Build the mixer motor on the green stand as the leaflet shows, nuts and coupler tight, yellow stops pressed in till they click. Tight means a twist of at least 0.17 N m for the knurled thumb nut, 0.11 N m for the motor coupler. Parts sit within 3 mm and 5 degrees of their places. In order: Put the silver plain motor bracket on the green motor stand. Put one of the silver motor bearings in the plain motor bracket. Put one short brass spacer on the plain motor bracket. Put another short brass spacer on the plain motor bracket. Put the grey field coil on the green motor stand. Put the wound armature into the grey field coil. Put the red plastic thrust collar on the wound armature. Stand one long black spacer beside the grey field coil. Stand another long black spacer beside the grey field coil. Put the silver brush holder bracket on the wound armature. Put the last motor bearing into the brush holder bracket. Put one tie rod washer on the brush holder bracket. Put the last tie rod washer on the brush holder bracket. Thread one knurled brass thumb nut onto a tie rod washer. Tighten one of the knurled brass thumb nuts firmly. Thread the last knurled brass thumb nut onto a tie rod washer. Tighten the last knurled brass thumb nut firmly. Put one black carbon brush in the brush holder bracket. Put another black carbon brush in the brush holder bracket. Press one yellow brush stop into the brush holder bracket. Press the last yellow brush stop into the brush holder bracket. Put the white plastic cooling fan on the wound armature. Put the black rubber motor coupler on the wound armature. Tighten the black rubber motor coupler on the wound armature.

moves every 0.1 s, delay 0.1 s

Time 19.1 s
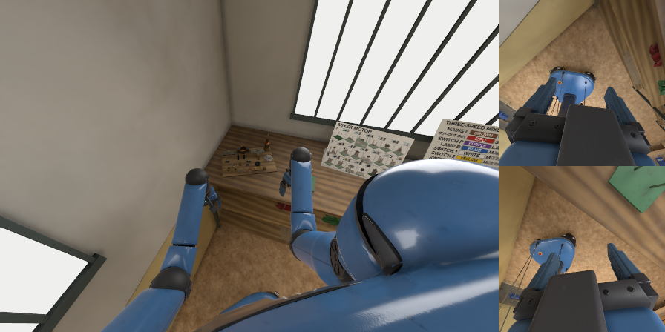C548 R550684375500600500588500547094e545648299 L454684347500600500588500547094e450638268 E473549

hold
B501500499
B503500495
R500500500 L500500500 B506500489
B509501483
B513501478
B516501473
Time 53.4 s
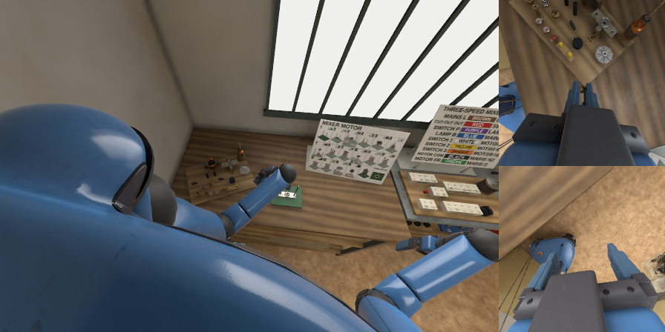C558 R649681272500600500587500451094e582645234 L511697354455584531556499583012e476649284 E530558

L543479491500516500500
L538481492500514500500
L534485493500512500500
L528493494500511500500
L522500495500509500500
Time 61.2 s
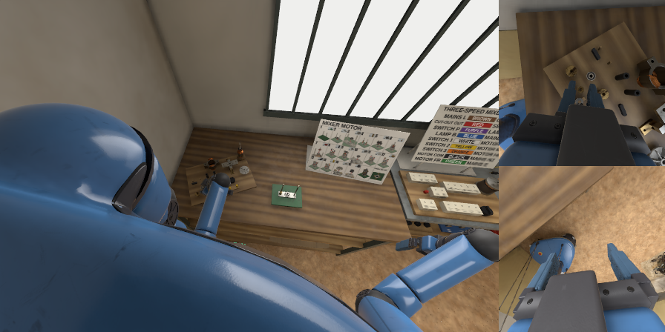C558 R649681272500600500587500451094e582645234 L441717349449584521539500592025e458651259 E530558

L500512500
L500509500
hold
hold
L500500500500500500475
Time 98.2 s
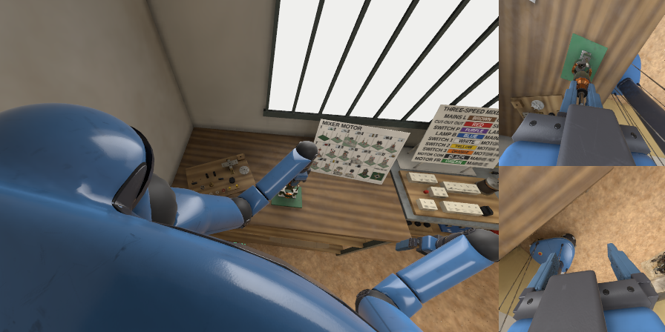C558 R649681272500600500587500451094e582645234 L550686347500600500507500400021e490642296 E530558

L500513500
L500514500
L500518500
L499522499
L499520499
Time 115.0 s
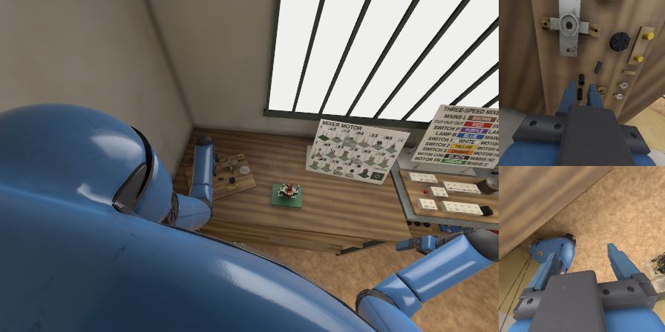C558 R649681272500600500587500451094e582645234 L450712376501600500525500403025e458647297 E530558

hold
hold
L500506500
L500513500500500501500
L500516500
L500515501
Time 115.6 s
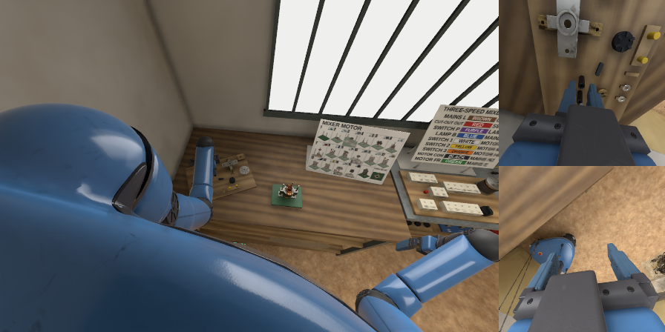C558 R649681272500600500587500451094e582645234 L450716376500600500525500403025e458647298 E530558

L500512500
L500509500
hold
hold
L500500499500500500475
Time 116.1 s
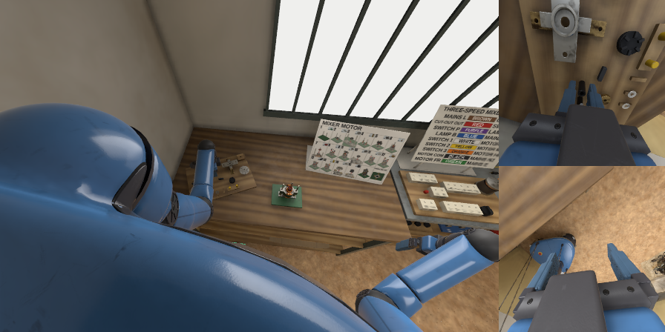C558 R649681272500600500587500451094e582645234 L450721377499600500525500403025e458647299 E530558

hold
L500500500
hold
L500498500
L500491500
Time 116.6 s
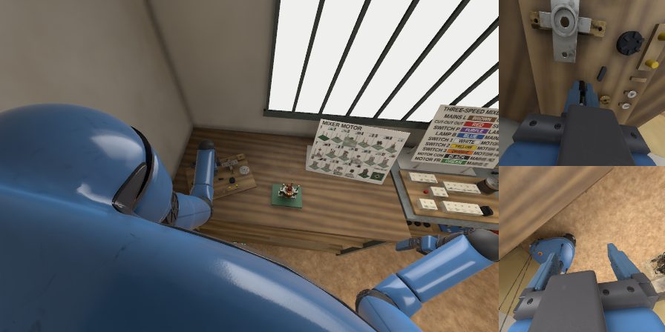C558 R649681272500600500587500451094e582645234 L450721377499600500525500403013e458647298 E530558

L500484500
L500482500
L500485499
L500492500
L500498500
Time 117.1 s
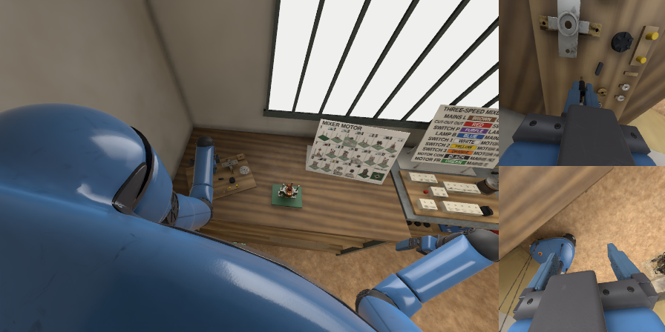C558 R649681272500600500587500451094e582645234 L450714377499600500525500403013e458647297 E530558

hold
hold
L507495501
L517490500
L528485497
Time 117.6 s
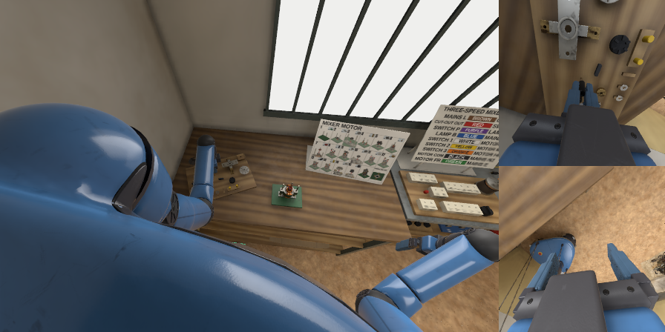C558 R649681272500600500587500451094e582645234 L454711377499600500526500403013e459647297 E530558

L538483492
L543482487
L545482484
L545483482500501499500
L545484481
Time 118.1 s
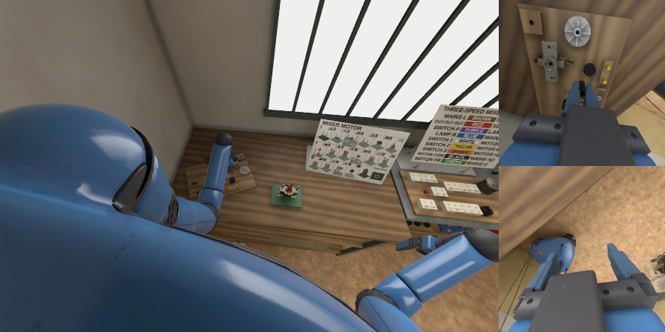C558 R649681272500600500587500451094e582645234 L474703371499600500525501403013e463648293 E530558

L545484480
L545483479
L544483479
L544484479
L545484479
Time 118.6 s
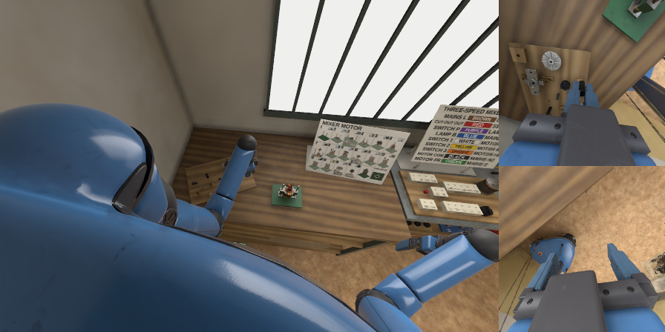C558 R649681272500600500587500451094e582645234 L501693359499600500525501403013e468649288 E530558

L545483480
L546484481
L546486482
L544490485
L541495488
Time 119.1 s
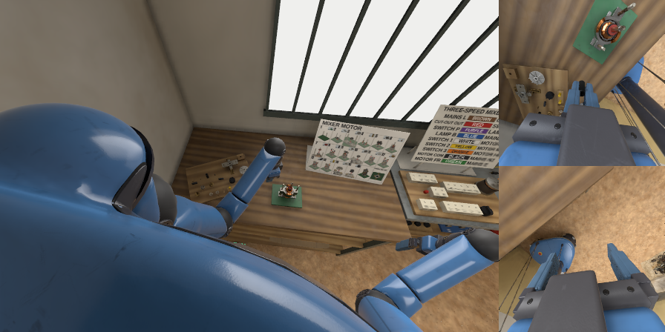C558 R649681272500600500587500451094e582645234 L524685350499600500525501403013e475648289 E530558

L535500493
L528505498
L520507501
L513506502
hold
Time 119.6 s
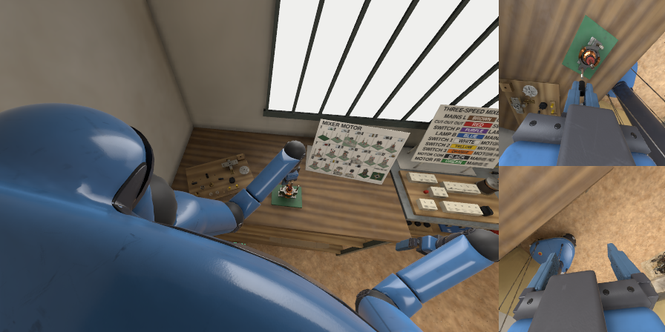C558 R649681272500600500587500451094e582645234 L540687348499600500525500403013e483645293 E530558

L501500500
hold
hold
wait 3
L500503500
L500506500
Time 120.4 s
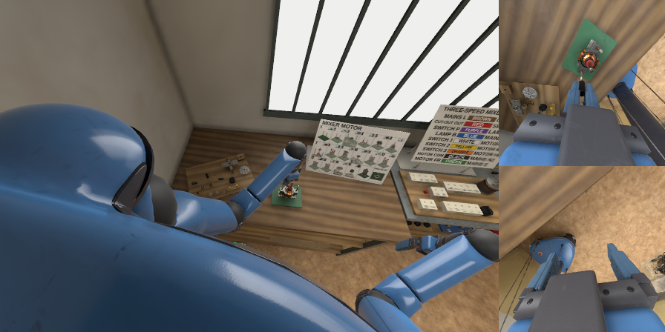C558 R649681272500600500587500451094e582645234 L541688348500600500525500403013e484645294 E530558

L500506500
L499505500
L499503500
hold
hold
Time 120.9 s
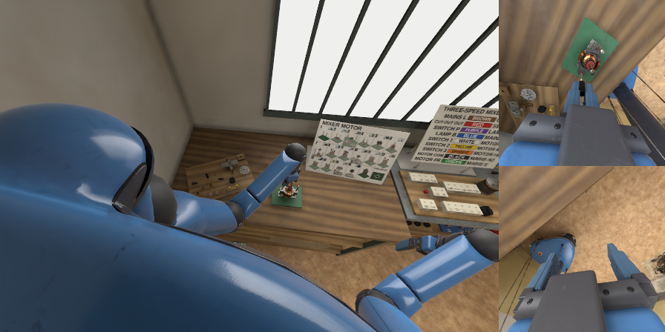C558 R649681272500600500587500451094e582645234 L541690348500600500525500403013e484645293 E530558

L500506500
L500513500
L500519499
L500521500
L500519500
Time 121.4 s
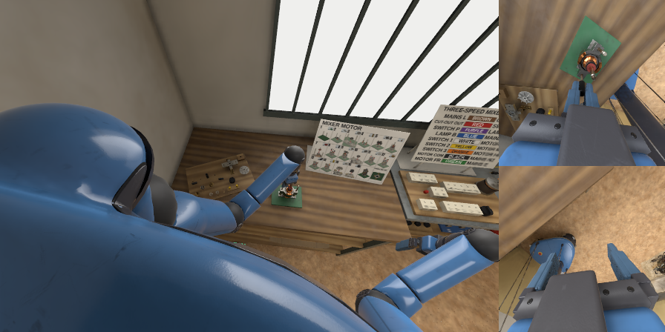C558 R649681272500600500587500451094e582645234 L541696348500600500525500403013e484645293 E530558

L500516500
L500512499
L499508499500500499515
L499504500500500499508
L500501500500500500500
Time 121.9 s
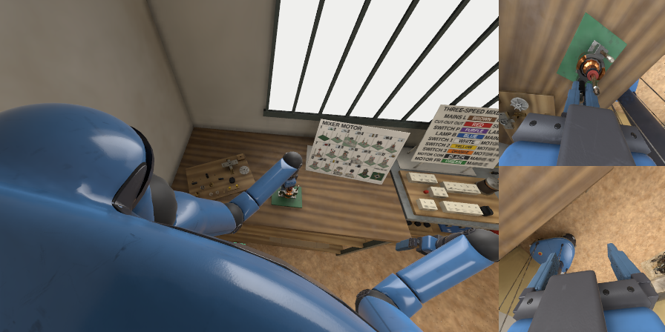C558 R649681272500600500587500451094e582645234 L541704348500600500525500403013e483646293 E530558

L500500500
hold
hold
hold
hold
L492494498
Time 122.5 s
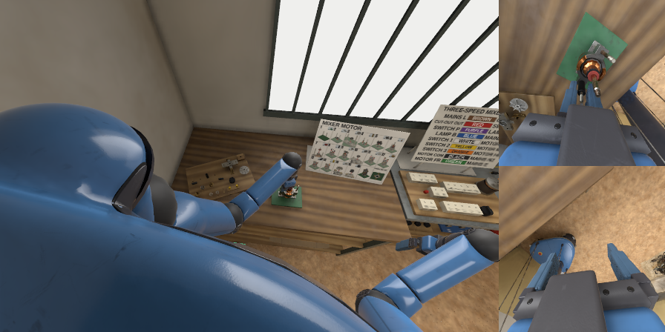C558 R649681272500600500587500451094e582645234 L541704348500600500525500403021e483646293 E530558

L483487496
L475483495
L470483495500500500504
L462487500
L455493506
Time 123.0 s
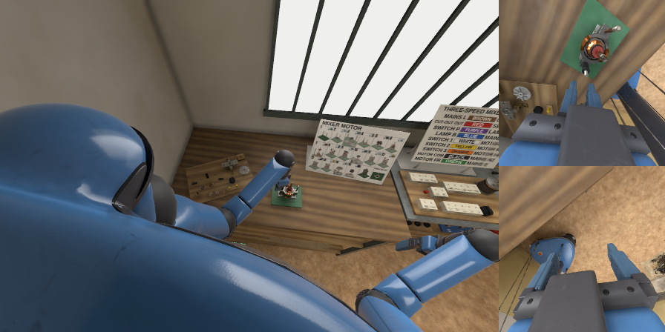C558 R649681272500600500587500451094e582645234 L531698346500600500525500403021e476648288 E530558

L452499512
L451504516
L452507517
L453507518
L453508520
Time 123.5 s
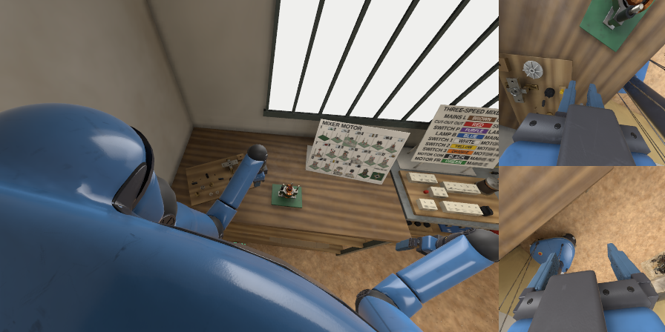C558 R649681272500600500587500451094e582645234 L505697352501600500525500403025e467650283 E530558

L453509520
L454509520
L454508521
L453508521
L453509520
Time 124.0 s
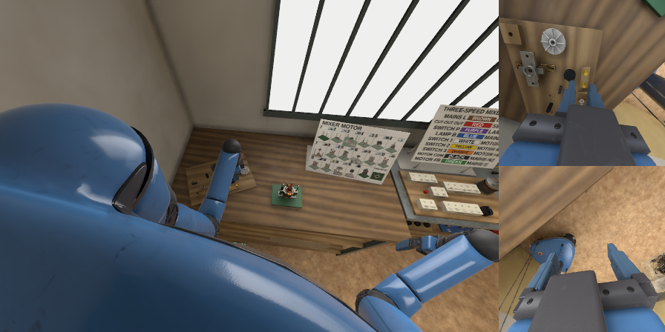C558 R649681272500600500587500451094e582645234 L477702364501600500525499403025e462650286 E530558

L453509519
L453509518
L456509514
L460510511
L467510507
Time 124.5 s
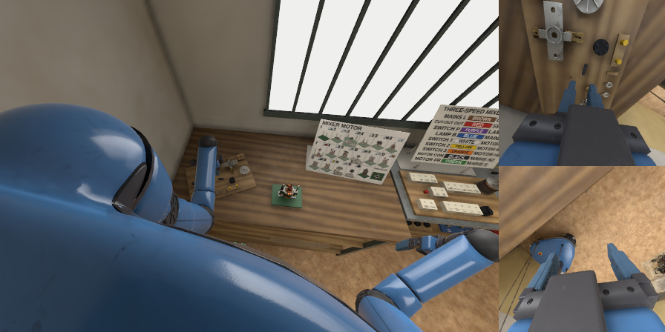C558 R649681272500600500587500451094e582645234 L452708372501600500525499403025e458648293 E530558

L474509504500499501500
L481508501
L488506499
L494503500
L498501500
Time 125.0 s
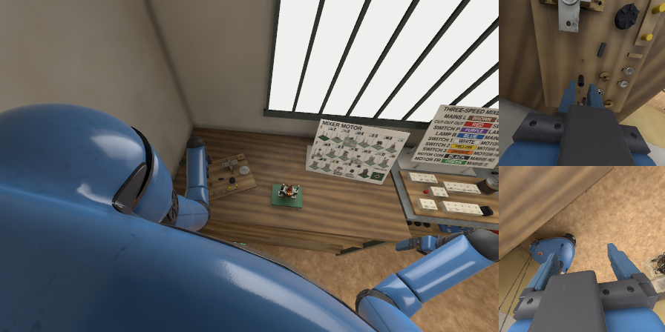C558 R649681272500600500587500451094e582645234 L440712373500600500525500403025e455648295 E530558

hold
hold
hold
L500506500
L499513500501500500500
L499515500
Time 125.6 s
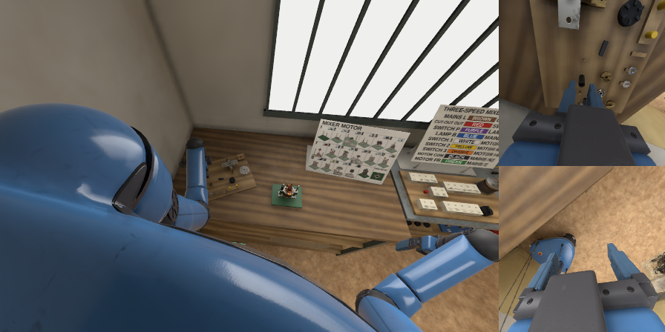C558 R649681272500600500587500451094e582645234 L440714373500600500525500403025e455648295 E530558

L500515500
L500512500
L500509500
hold
L500501500
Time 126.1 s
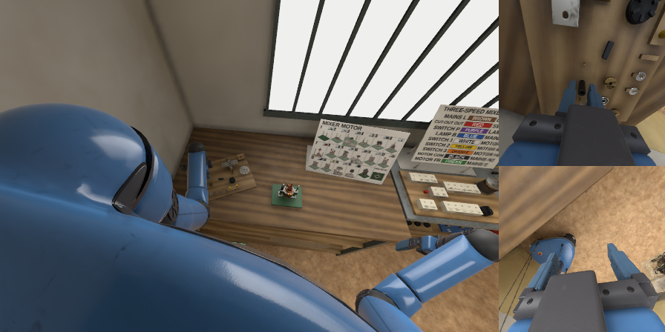C558 R649681272500600500587500451094e582645234 L440721373500600500525500403025e455648296 E530558

L500500499500500500475
hold
hold
hold
hold
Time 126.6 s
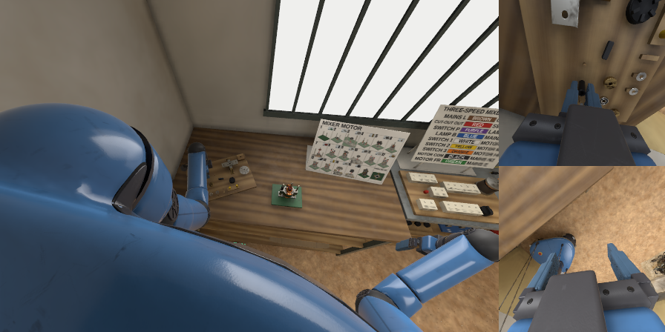C558 R649681272500600500587500451094e582645234 L440721373500600500525500403013e455648296 E530558

hold
L500498500
L500491500
L500484500
L500483500
L500486500
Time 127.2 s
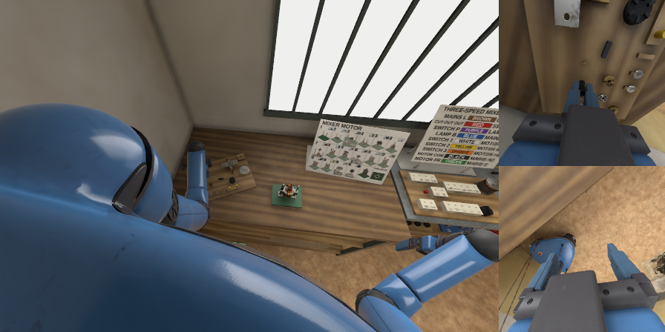C558 R649681272500600500587500451094e582645234 L440717373500600501525501403013e455648295 E530558

L500491500
hold
hold
hold
L508495501
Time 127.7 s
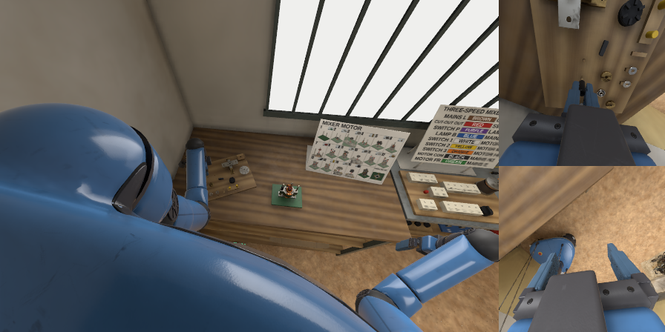C558 R649681272500600500587500451094e582645234 L440713373500600500525500403013e455648295 E530558

L518490502
L531485499
L542483496
L548483492
L550483490
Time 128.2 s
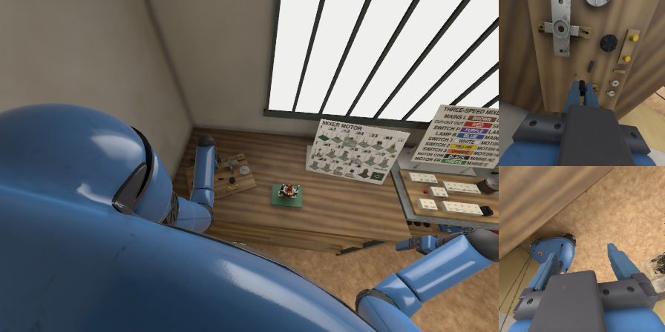C558 R649681272500600500587500451094e582645234 L456707373499600501525501403013e459648293 E530558

L550484488
L550485487
L550485486
L550485486
L550485486
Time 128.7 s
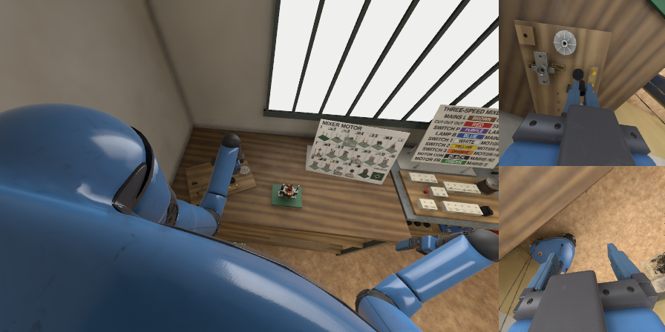C558 R649681272500600500587500451094e582645234 L483698366499600501525501403013e464649289 E530558

L550485486499501499500
L550485486
L550485486
L550485486
L551485486
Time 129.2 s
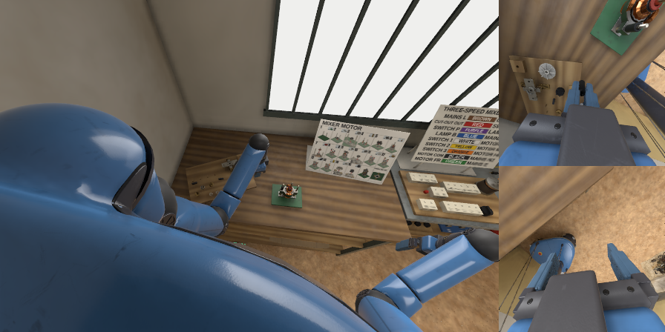C558 R649681272500600500587500451094e582645234 L511690359500600500525500403013e471648290 E530558

L550485485
L550486486
L550487486
L551488486
L548493487
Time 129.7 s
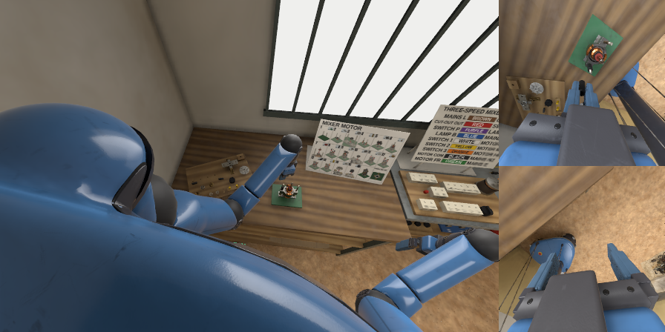C558 R649681272500600500587500451094e582645234 L539682351500600500525500403013e483645295 E530558

L544498489
L534506491
L523513494
L512515497
L505512499
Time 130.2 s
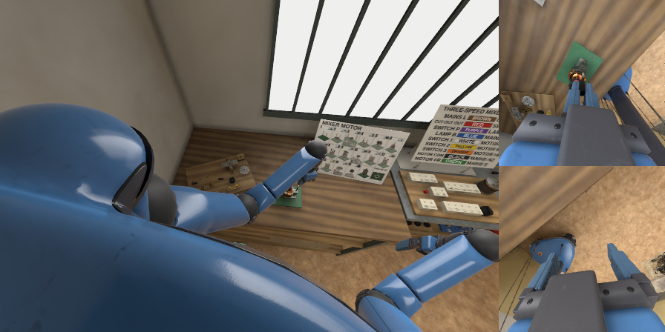C558 R649681272500600500587500451094e582645234 L558685347500600500525500403013e495640298 E530558

L501507499
hold
hold
hold
hold
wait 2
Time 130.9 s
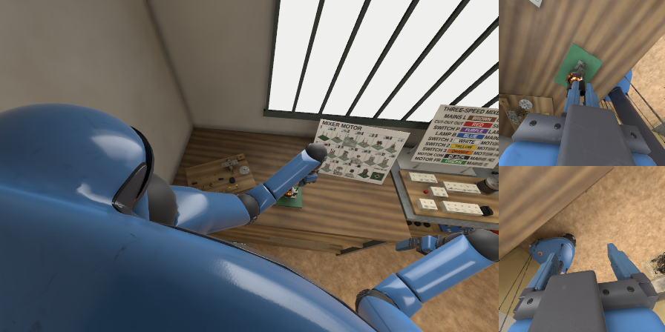C558 R649681272500600500587500451094e582645234 L558688346500600500525500403013e496640298 E530558

L500503500
L500506500
L500506500
L500505500
hold
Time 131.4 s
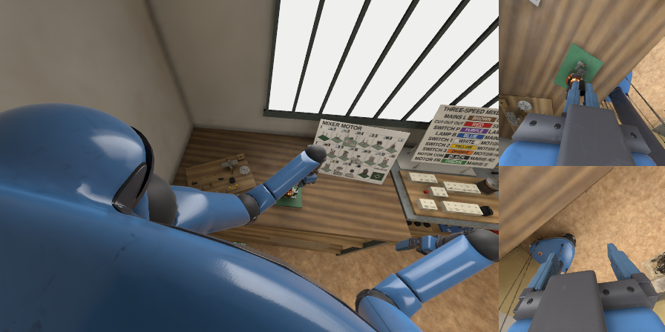C558 R649681272500600500587500451094e582645234 L559690346500600500525500403013e496640298 E530558

hold
hold
L499507500
L500514500
L500518500
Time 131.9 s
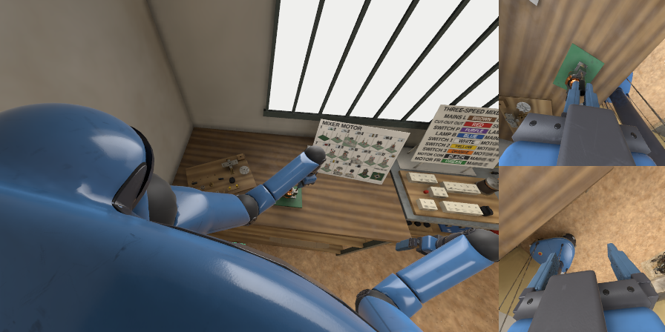C558 R649681272500600500587500451094e582645234 L558693346500600500525500403013e495640298 E530558

L500520500
L500519500
L500516500
L500512500
L500508500500500500514
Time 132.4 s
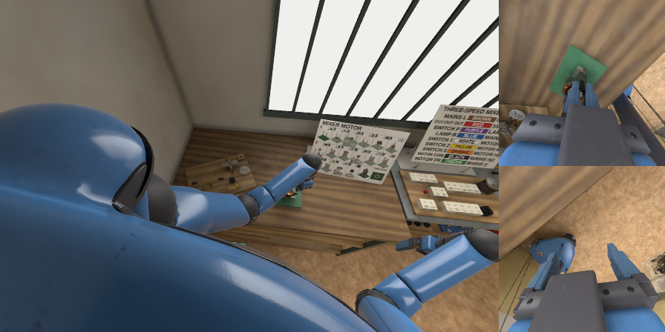C558 R649681272500600500587500451094e582645234 L558703346500600500525500403013e495640298 E530558

L500504500500500500508
hold
hold
hold
hold
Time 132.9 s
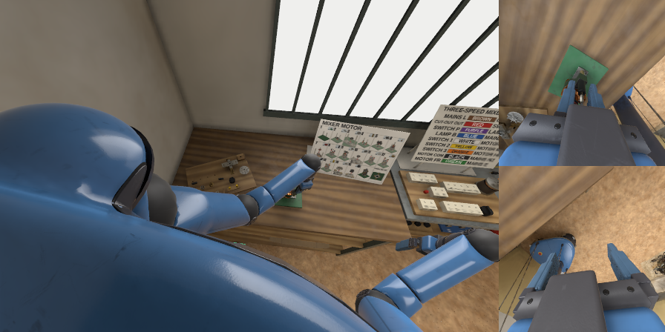C558 R649681272500600500587500451094e582645234 L559704346500600500525500403023e495640298 E530558

hold
hold
L500489500
L500477500
L499470500
L498468500500500500506
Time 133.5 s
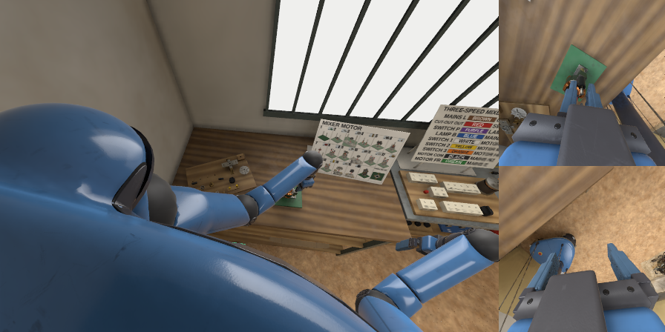C558 R649681272500600500587500451094e582645234 L558698346500600500525500403021e495640298 E530558

L492471504
L484476509500499501514
L472485517
L462492523500499500515
L456500526
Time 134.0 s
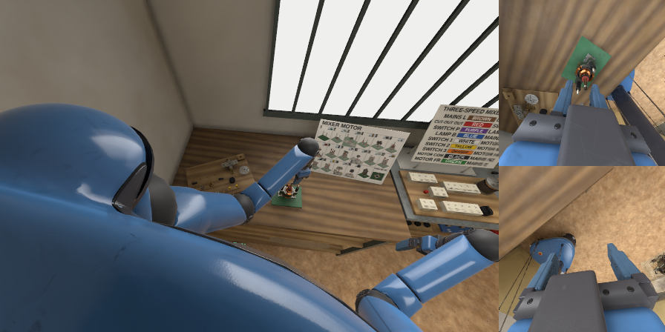C558 R649681272500600500587500451094e582645234 L547685353500600500526500403044e490642299 E530558

L454505527500499500509
L455508527
L457510527500499501509
L457512527500498501500
L457513527500498500508
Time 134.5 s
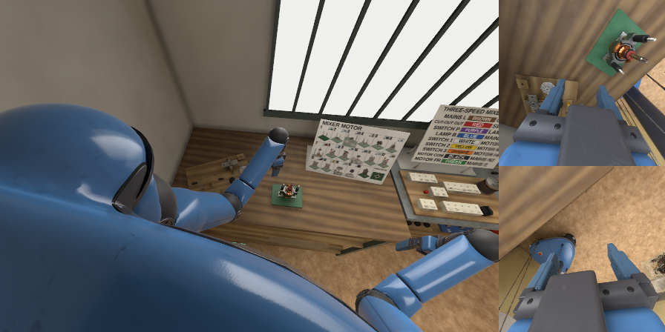C558 R649681272500600500587500451094e582645234 L525689366500600500528500404062e482643301 E530558

L456514527
L456515527501499500500
L457516526501499501500
L457517526501499501500
L457518525500498500500
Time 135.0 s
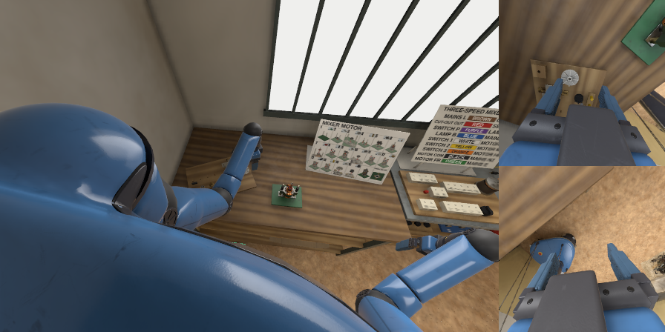C558 R649681272500600500587500451094e582645234 L500697381500600500530500405070e474643305 E530558

L458518523500498500505
L460519520
L463519516
L469516511501499500497
L475514505
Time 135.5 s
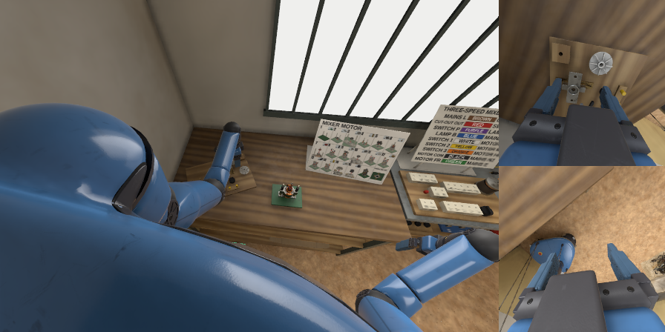C558 R649681272500600500587500451094e582645234 L478708391500600499532499405075e467641312 E530558

L481511501
L488507499500500501507
L494504499
hold
hold
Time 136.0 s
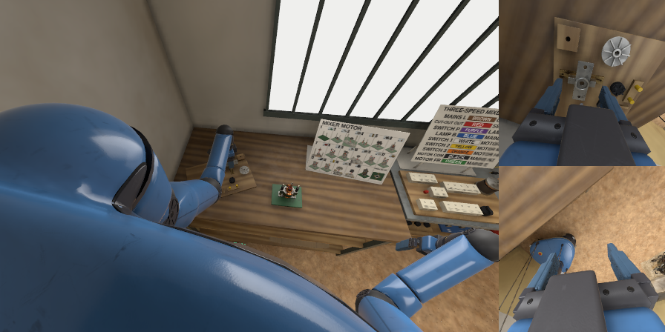C558 R649681272500600500587500451094e582645234 L471713392500600500532500405072e464640314 E530558

hold
hold
L500506499501499500500
L500513499
L500516499
L500515501
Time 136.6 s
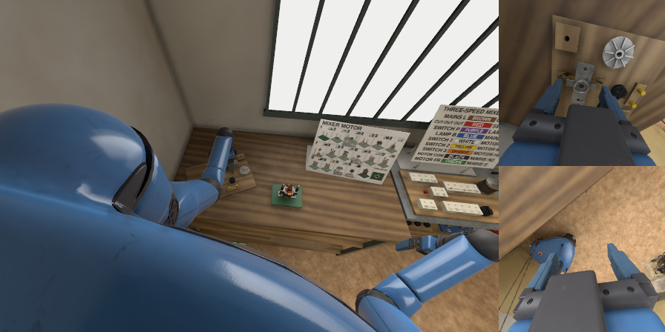C558 R649681272500600500587500451094e582645234 L471716392500600500533500406072e464641313 E530558

L500512500
L500508500
L500504500
hold
hold
